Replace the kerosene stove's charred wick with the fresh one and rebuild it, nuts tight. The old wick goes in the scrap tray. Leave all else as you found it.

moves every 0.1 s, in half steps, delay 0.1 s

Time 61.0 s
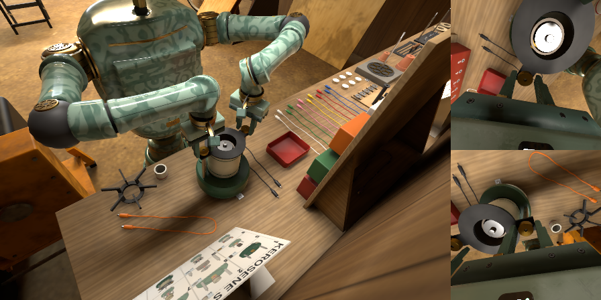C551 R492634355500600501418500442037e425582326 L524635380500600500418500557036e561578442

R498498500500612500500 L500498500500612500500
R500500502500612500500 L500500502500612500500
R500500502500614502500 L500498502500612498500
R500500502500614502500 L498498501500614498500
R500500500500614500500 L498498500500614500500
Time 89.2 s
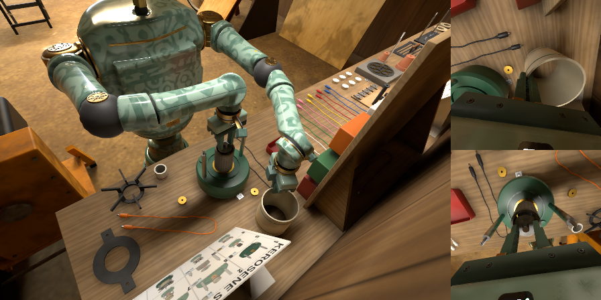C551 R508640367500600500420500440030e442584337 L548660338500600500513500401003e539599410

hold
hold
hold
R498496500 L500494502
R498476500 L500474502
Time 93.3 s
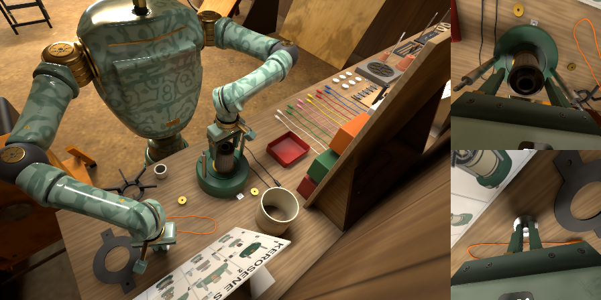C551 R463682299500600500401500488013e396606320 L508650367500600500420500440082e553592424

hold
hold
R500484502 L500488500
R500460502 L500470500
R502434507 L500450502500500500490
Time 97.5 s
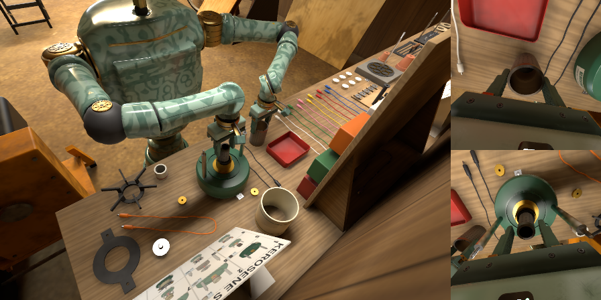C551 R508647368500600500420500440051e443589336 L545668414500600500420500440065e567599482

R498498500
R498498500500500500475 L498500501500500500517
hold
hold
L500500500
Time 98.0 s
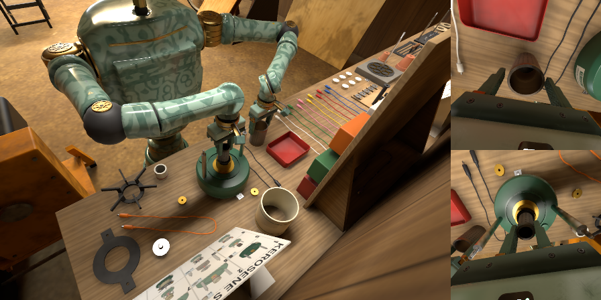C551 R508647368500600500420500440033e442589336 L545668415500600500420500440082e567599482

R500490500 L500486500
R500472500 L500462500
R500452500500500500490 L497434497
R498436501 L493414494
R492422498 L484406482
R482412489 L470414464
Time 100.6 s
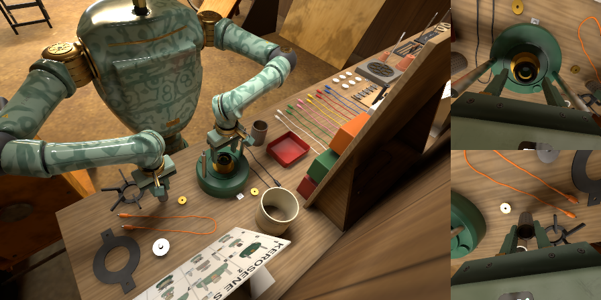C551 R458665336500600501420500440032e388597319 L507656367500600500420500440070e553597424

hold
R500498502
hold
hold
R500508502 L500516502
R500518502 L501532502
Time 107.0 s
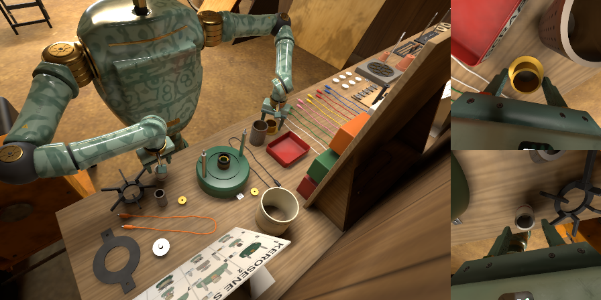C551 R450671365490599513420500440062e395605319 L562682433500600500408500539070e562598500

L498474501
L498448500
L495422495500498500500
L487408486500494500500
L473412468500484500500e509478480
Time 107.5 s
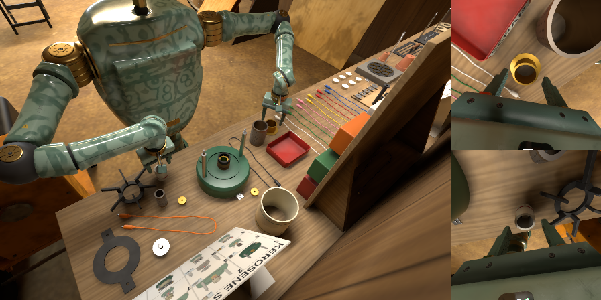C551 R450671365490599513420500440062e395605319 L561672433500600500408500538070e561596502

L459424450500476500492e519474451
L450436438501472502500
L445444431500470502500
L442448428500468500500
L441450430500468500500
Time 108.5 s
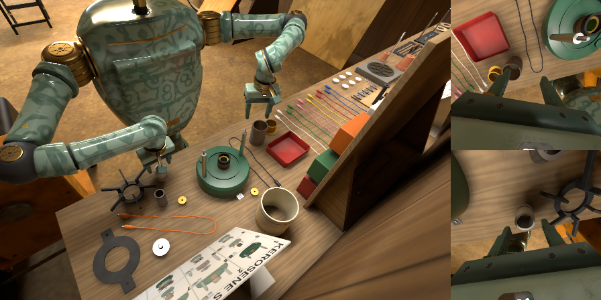C551 R450671365489599513420500440062e395605319 L535639400500600501401500488062e567585465

L442452428500466502500
L440458427500468502500
L439466425498468500500
L437480422498464500500
L439502425498466500500
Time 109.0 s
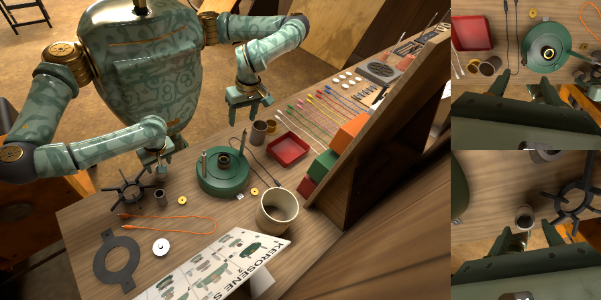C551 R450671365489599513420500440062e395605319 L519628381500600500409500458062e560578440

L451538440498474501500
L467572459498482501500
L486594480
L497598495498498500500
L501584502
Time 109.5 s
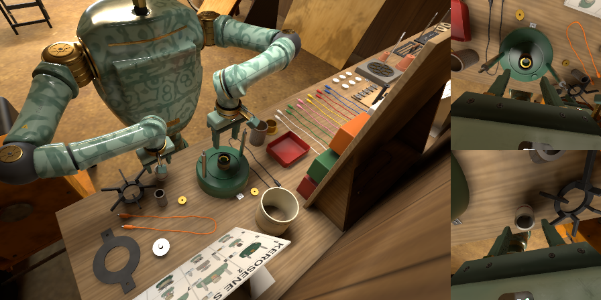C551 R450671365490599513420500440062e395605319 L508640367500600500420500440062e552586424

L501562502
L500532502500500500500
hold
L500502500
hold
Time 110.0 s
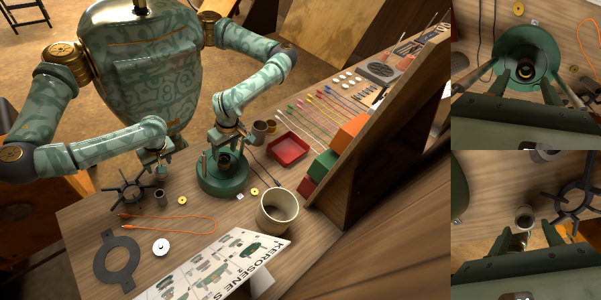C551 R450671365490599513420500440062e395605319 L508653367500600500420500440062e553594424

hold
L500498502
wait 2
L500520502
L500538502
L500546502
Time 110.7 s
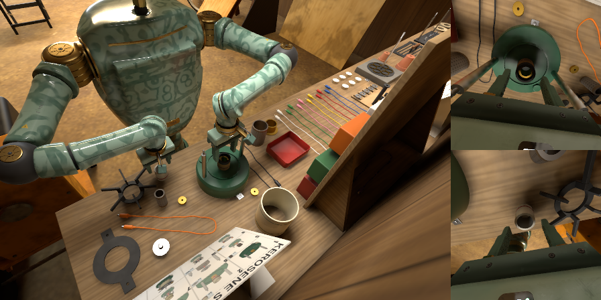C551 R450671365490599513420500440062e395605319 L508655367500600500420500440062e553595424

L500540502
L500524502
hold
L500500500
L500500500500500500476
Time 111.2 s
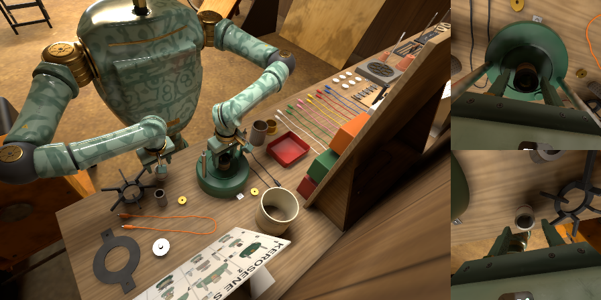C551 R450671365490599513420500440062e395605319 L508663367500600500420500440062e552600424

hold
hold
L500498502
L500496502
L500478502498500500492
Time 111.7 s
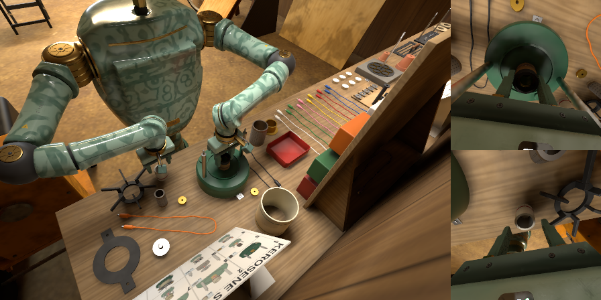C551 R450671365490599513420500440062e395605319 L508663367500600500420500440044e552600424

L500458502
L500440502
L501424502
L507408504502500500500
L513396507
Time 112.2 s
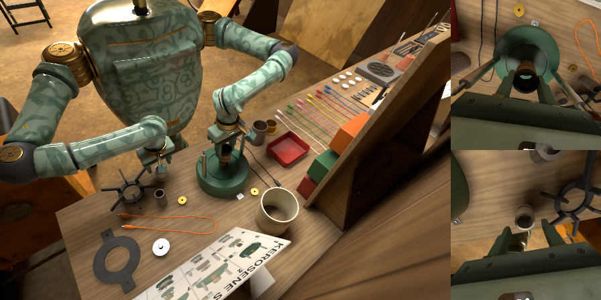C551 R450671365490599513420500440062e395605319 L508649368500600499420500440044e553592425

L523392514
L534398519
L553416528
L571440537
L588470545
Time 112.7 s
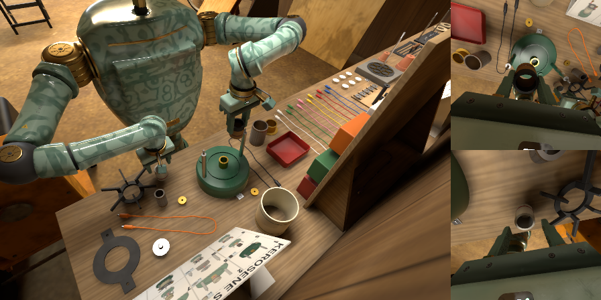C551 R450671365490599513420500440062e395605319 L518624372500600499420499440044e556576432

L594502546
L592530546
L584550542
L579568538
L573574537
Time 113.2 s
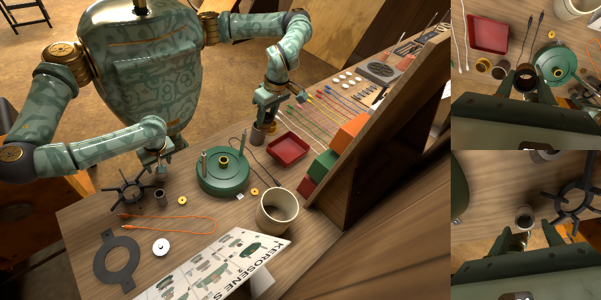C551 R450671365490599513420500440062e395605319 L542629384499600500420499440044e564578452

L571578537
L570578534
L570580534
L569578536
L570576534
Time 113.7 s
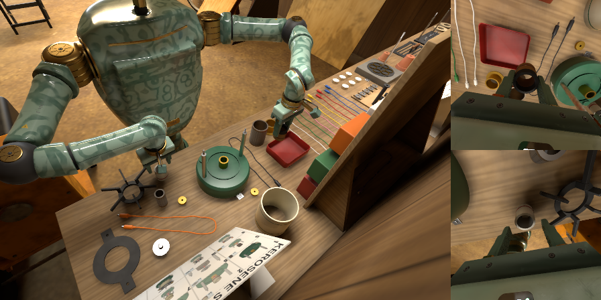C551 R450671365490599513420500440062e395605319 L561651393499600500420500440044e567589464

L568574534
L555564528
L540548520
L520526511
hold
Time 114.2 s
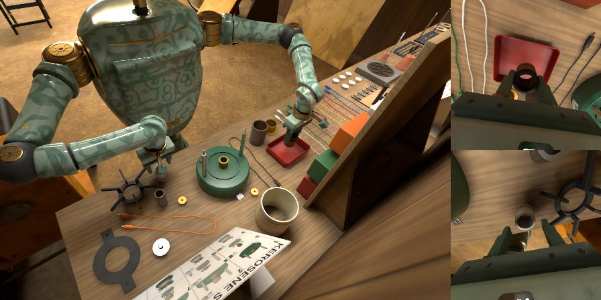C551 R450671365490599513420500440062e395605319 L575666400499600500420500440044e568596471

hold
hold
hold
R500520502 L500514500
R500538502 L500532500
R500546500 L498540500
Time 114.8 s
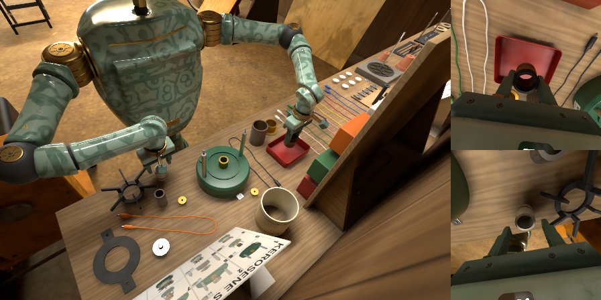C551 R450672365490599513420500440062e395606320 L576669400500600500420500440044e568597471

R500540500 L498540500
R498524501 L498538500
L500534500
L500520500
R500500500500500500476 L500506500500500500512
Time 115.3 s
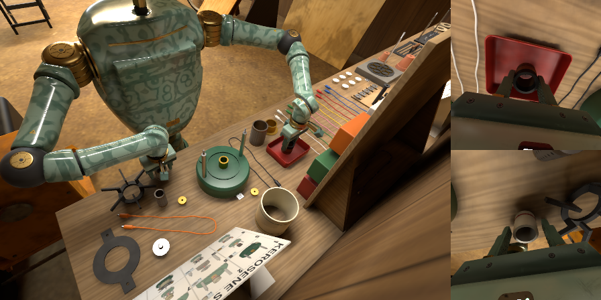C551 R450680365489599513420500440062e396611320 L575679400500600500420500440044e567602469

hold
hold
hold
R500494502 L500494502
R500472502500500500492 L500472502
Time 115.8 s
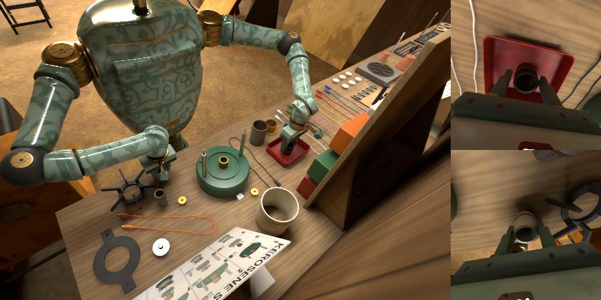C551 R450680365489599514420500440044e396611320 L575680400500600500420500440056e567603469

R504448501 L500444502
R518426501 L496418509500508500500
R536416503 L488408522500520500500
R557418504 L477426552500546500500
R571424505 L467456580500572500514
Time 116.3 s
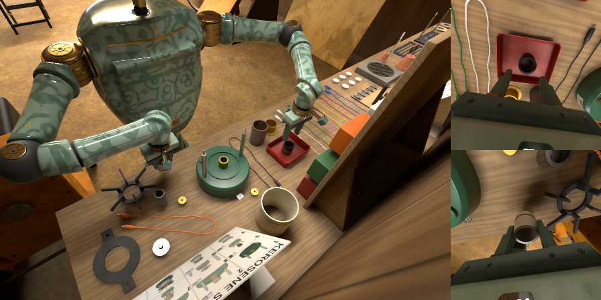C551 R456664365490599513420500440044e399603319 L574662403500600499414500449056e568596474

R577428505 L461484597502586500500
R577428505 L459506597502586500500
R577428505 L462540585502578500500
R577428505500500498500 L468566570502566500500
R577430505 L476568554502548500500
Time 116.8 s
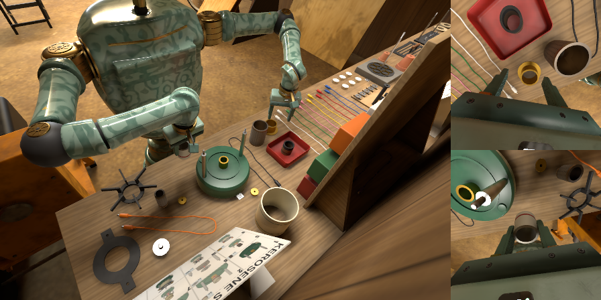C551 R476645366489598514420499440044e417592322 L565664426500600500402501518070e563594496

R578430503 L482550539500534500500
R580436504 L490526522500518502500
R581452504 L496508507
R575502505
R563554504 L498500500500500500500
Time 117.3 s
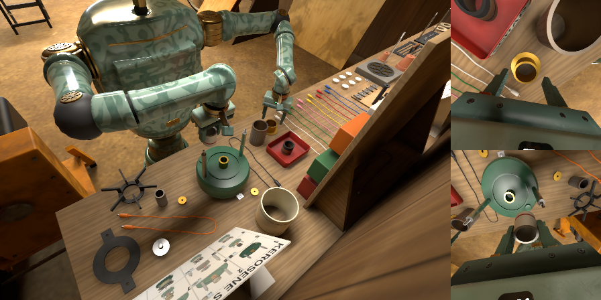C551 R497629368489598514420500440044e434580332 L562673433500600500408500538070e561597503

R549586502
R537594501
R520584501
R506562500
R498536500
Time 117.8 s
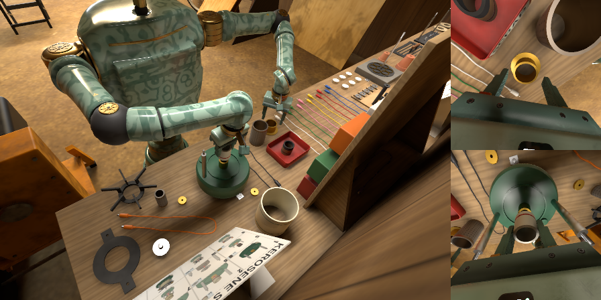C551 R507648368489598514420500440044e444591338 L562673433500600500408500539070e561597503

hold
hold
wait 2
R500500500 L500502500
R500502500 L500506500
R500506500 L500508500
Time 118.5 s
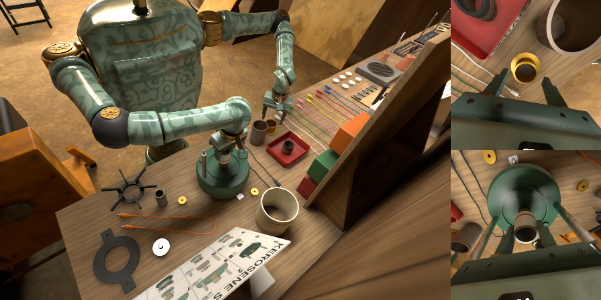C551 R507653368490599514420500440044e444594337 L562673433500600500408500539070e561597503

R500508500 L500508500
R500510500 L500508500
R500510500 L500510502
R498510501 L500510502
R498510501 L500510500500500498500
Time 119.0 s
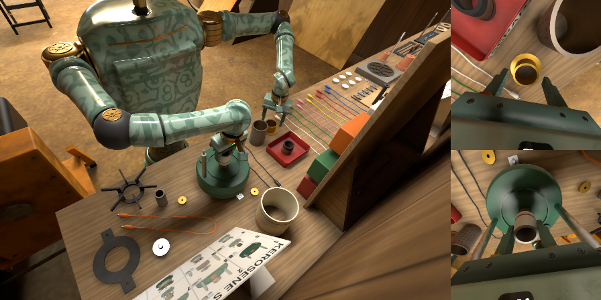C551 R508655368490599514420500440044e445595338 L562676433500600500408500539070e561597502

R500510500 L500510500
R500510500 L498510500
R500510500 L498508500
R498510501 L500508500
R498510501 L500508500
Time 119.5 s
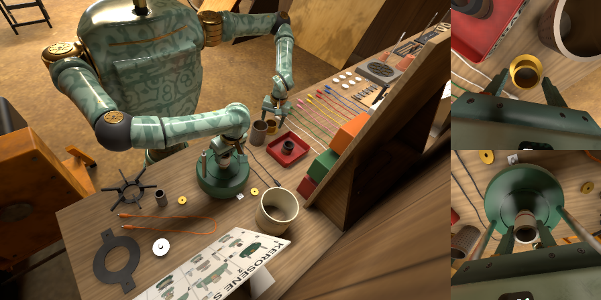C551 R508658368490599514420500440044e445597338 L562679433500600500408500539070e561598501

R498510500 L498510500
R500510500 L498508501
R500510500
R500510500
R500510500 L500498500
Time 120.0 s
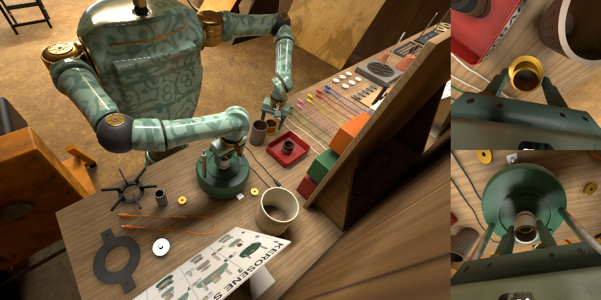C551 R508661368490598514420500440044e445599338 L562681433500600500408500539070e562598501

R498510501
R498510501
R500508500
R500500500
hold
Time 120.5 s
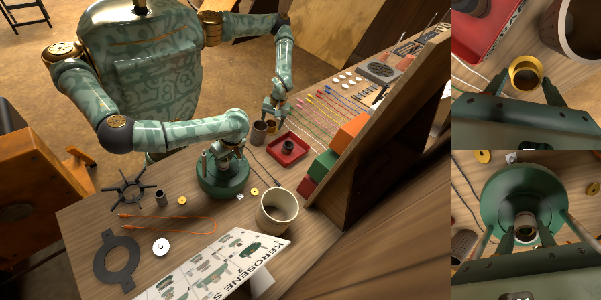C551 R508663368490599514420500440044e445600338 L562681433500600500408500539070e562598501

hold
hold
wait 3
L498502500
L498506500
hold
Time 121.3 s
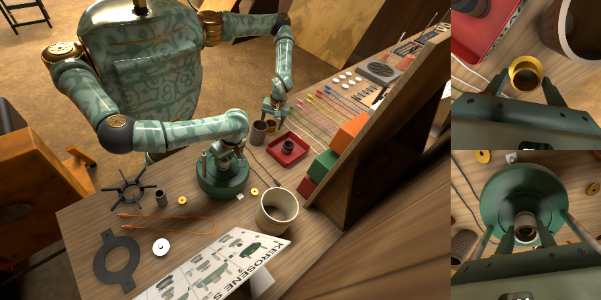C551 R508663368490599514420500440044e445600338 L562681433500600500408500539070e562598500

L500502502
hold
R500500500500500500518 L500500502500500500476
hold
hold
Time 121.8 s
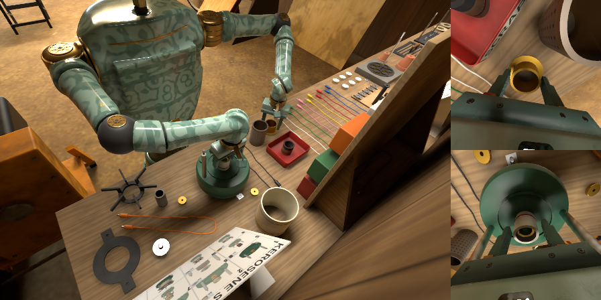C551 R508663368490598514420500440062e445600338 L562682433500600500408500539054e562599500

hold
R498484500 L498484500
R498460500 L498456500
R500434502 L497426497500498500490
R500412502 L493404494
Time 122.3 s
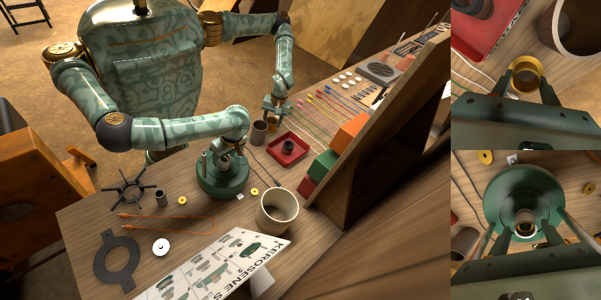C551 R508658368490599514420500440062e444598338 L562676433500600500408500538054e561598502

R500400500 L487394486500494500500
R500398500 L481394479500490500500
R489402493500498500488 L470398464502484500500
R469412482498498500500 L457410448501478502500
R447440466496500499500 L448424437500472502500e525468426
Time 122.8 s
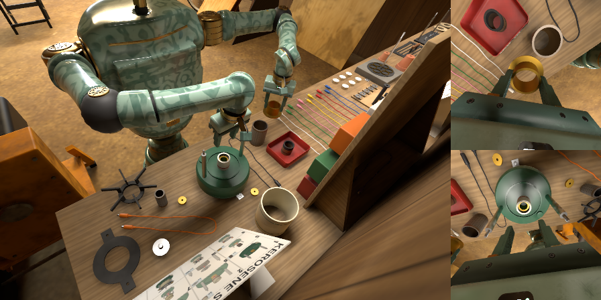C551 R506632367490599513421500439050e443582338 L557649427500600500404500529054e561593501

R427472453495500497500 L441434430500468500500
R413492445495500495500 L439436425500466500500
R409502442493500496500 L439438425500466500500
R413512445493500496500 L439440425500468500500
R418526450495500497500 L440442427500468502500
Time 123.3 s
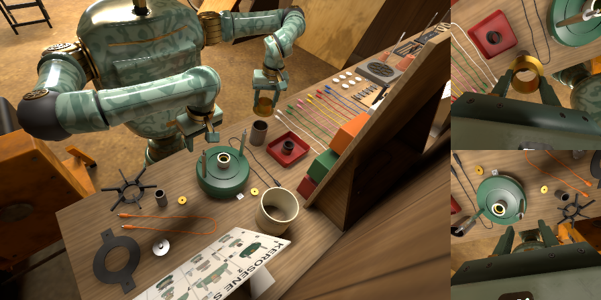C551 R486627354494600508421500439050e423576327 L541632408501600500400501500054e567585478

R423546452495500497500 L439446425498466501500
R434566459494500499500 L435454422498464500500
R443578465496500499500 L434468419500462500500
R448582468497500497500 L433482415500462500500
R450584469497500497500 L431494414498462501500
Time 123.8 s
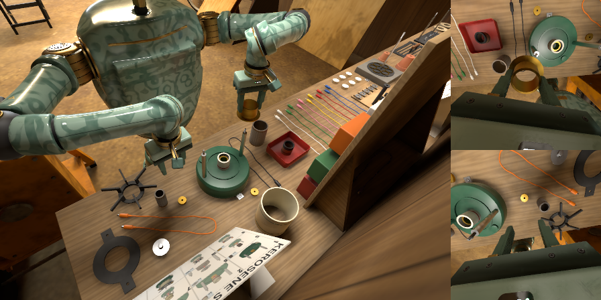C551 R469642343497600504420500439050e402583320 L524620387500600501406500467054e563577450

R450584471494500499500 L430504416498462501500
R457572475 L443532430498468500500
R466558481497500497500 L463572451498478500500
R478536488 L480600472498488500500
R491516496 L488610483498492501500
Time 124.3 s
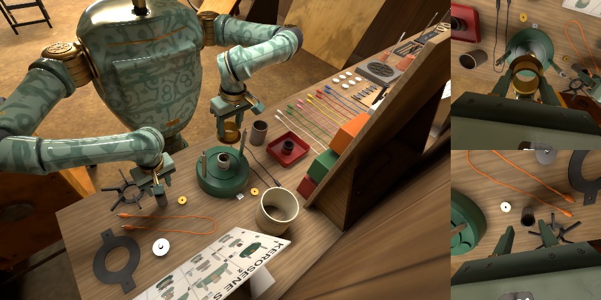C551 R457661336499600501421500439050e389594319 L510630369500600501418501443054e554581427

R498502500 L490600489498494501500
L495582495
L500554500
L501522502
hold
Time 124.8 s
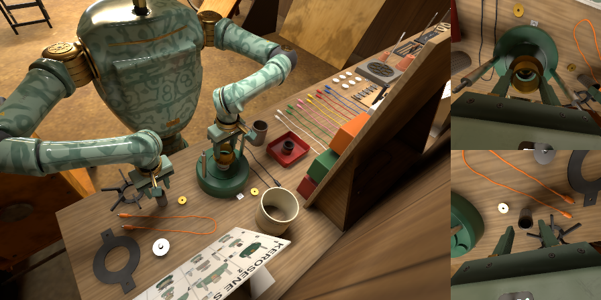C551 R457662335500600500420500439050e387595319 L508650367500600500420500440054e553596424

hold
L500500500
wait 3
R500502502
R500506502 L498502501
R500510500 L498504501500500498500
R500510500 L498508501
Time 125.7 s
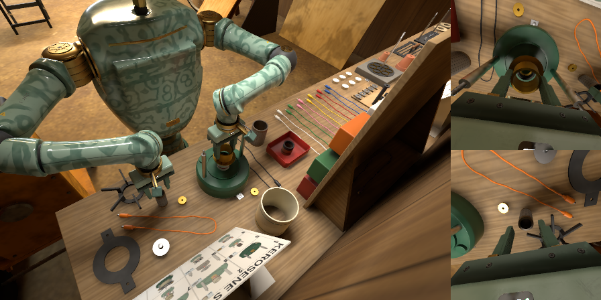C551 R457663336500600500420500439050e388595319 L508651367500600500420500440054e553597424

R500510500 L498510501
R500510502 L500510502
R500510502 L500510500
R500510502 L500510500
R500510500 L500510502
